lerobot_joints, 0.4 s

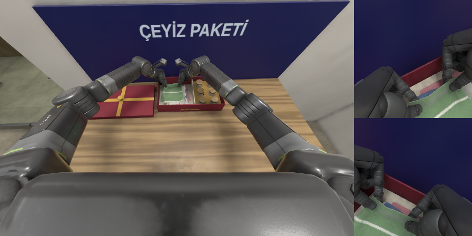R joints 59 11 -56 55 53 -57 35, 621 -12 65, -19 36 -91, 98 13 -15, 0, tips 15 40 125, 16 55 127, 6 45 63, -10 43 56, -22 42 51. L joints 65 22 -74 61 67 -49 41, 619 72 65, -17 -37 -91, -98 8 15, 0, tips 16 -37 125, 16 -53 126, 6 -45 63, -10 -43 56, -22 -42 51. Torso joints 343. Base. Head 0 60. Camera 66 1 617, 49 0 -87, 0 -100 0
{"right_j1.pos": 58.8, "right_j2.pos": 10.7, "right_j3.pos": -56.3, "right_j4.pos": 54.9, "right_j5.pos": 53.4, "right_j6.pos": -56.6, "right_j7.pos": 34.5, "right_grip.pos": 0, "right_thumb_x.pos": 14.8, "right_thumb_y.pos": 39.8, "right_thumb_z.pos": 125.1, "right_index_x.pos": 16.0, "right_index_y.pos": 55.0, "right_index_z.pos": 126.5, "right_middle_x.pos": 6.5, "right_middle_y.pos": 45.0, "right_middle_z.pos": 62.5, "right_ring_x.pos": -10.1, "right_ring_y.pos": 42.9, "right_ring_z.pos": 55.8, "right_little_x.pos": -21.9, "right_little_y.pos": 41.8, "right_little_z.pos": 51.0, "left_j1.pos": 65.3, "left_j2.pos": 22.4, "left_j3.pos": -73.8, "left_j4.pos": 61.0, "left_j5.pos": 67.1, "left_j6.pos": -48.9, "left_j7.pos": 40.6, "left_grip.pos": 0, "left_thumb_x.pos": 15.8, "left_thumb_y.pos": -36.6, "left_thumb_z.pos": 124.8, "left_index_x.pos": 16.4, "left_index_y.pos": -52.5, "left_index_z.pos": 125.9, "left_middle_x.pos": 6.1, "left_middle_y.pos": -44.8, "left_middle_z.pos": 63.0, "left_ring_x.pos": -9.9, "left_ring_y.pos": -42.7, "left_ring_z.pos": 55.9, "left_little_x.pos": -21.8, "left_little_y.pos": -41.7, "left_little_z.pos": 50.6, "t1.pos": 343.1, "forward.pos": 0.0, "left.pos": 0.0, "turn_left.pos": 0.0, "pan.pos": 0.0, "tilt.pos": 59.9}

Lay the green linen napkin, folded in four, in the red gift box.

{"right_j1.pos": 58.8, "right_j2.pos": 10.0, "right_j3.pos": -56.3, "right_j4.pos": 53.5, "right_j5.pos": 52.8, "right_j6.pos": -55.0, "right_j7.pos": 33.8, "right_grip.pos": 0, "right_thumb_x.pos": 16.0, "right_thumb_y.pos": 52.4, "right_thumb_z.pos": 120.9, "right_index_x.pos": 18.1, "right_index_y.pos": 42.2, "right_index_z.pos": 122.4, "right_middle_x.pos": 6.5, "right_middle_y.pos": 44.7, "right_middle_z.pos": 63.1, "right_ring_x.pos": -10.6, "right_ring_y.pos": 42.4, "right_ring_z.pos": 55.9, "right_little_x.pos": -21.2, "right_little_y.pos": 41.0, "right_little_z.pos": 51.3, "left_j1.pos": 65.1, "left_j2.pos": 21.9, "left_j3.pos": -73.7, "left_j4.pos": 59.9, "left_j5.pos": 66.6, "left_j6.pos": -47.8, "left_j7.pos": 40.3, "left_grip.pos": 0, "left_thumb_x.pos": 17.0, "left_thumb_y.pos": -58.1, "left_thumb_z.pos": 116.7, "left_index_x.pos": 20.5, "left_index_y.pos": -30.0, "left_index_z.pos": 116.6, "left_middle_x.pos": 6.1, "left_middle_y.pos": -44.8, "left_middle_z.pos": 62.9, "left_ring_x.pos": -10.4, "left_ring_y.pos": -42.2, "left_ring_z.pos": 56.6, "left_little_x.pos": -21.4, "left_little_y.pos": -41.7, "left_little_z.pos": 50.5, "t1.pos": 343.1, "forward.pos": 0.0, "left.pos": -0.1, "turn_left.pos": 0.0, "pan.pos": 0.0, "tilt.pos": 59.9}
